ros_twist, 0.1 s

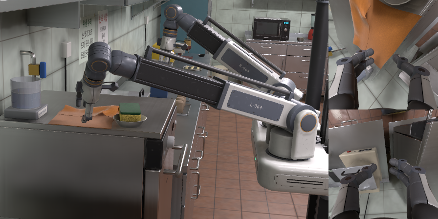R 529 -265 1253, 12 -1 -99, 8 100 0, 28, tips 0 -23 146, 12 22 147, -12 22 147. L 705 330 1221, 33 -53 -78, -33 71 -62, 42, tips 0 30 145, 12 -29 146, -12 -29 146. Camera 292 1806 1632, 11 -96 -25, -99 -12 4

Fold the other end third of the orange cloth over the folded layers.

right_twist: {linear: {x: -0.001, y: 0.003, z: 0.001}, angular: {x: 0.00, y: 0.00, z: 0.00}}
right_gripper: {position: 0.028}
right_thumb: {thumb_x: 0.000, thumb_y: 0.000, thumb_z: 0.000}
right_index: {index_x: 0.000, index_y: 0.000, index_z: 0.000}
right_middle: {middle_x: 0.000, middle_y: 0.000, middle_z: 0.000}
left_twist: {linear: {x: 0.012, y: 0.019, z: -0.077}, angular: {x: -0.19, y: -0.43, z: -0.67}}
left_gripper: {position: 0.042}
left_thumb: {thumb_x: 0.000, thumb_y: 0.000, thumb_z: 0.000}
left_index: {index_x: 0.000, index_y: 0.000, index_z: 0.000}
left_middle: {middle_x: 0.000, middle_y: 0.000, middle_z: 0.000}
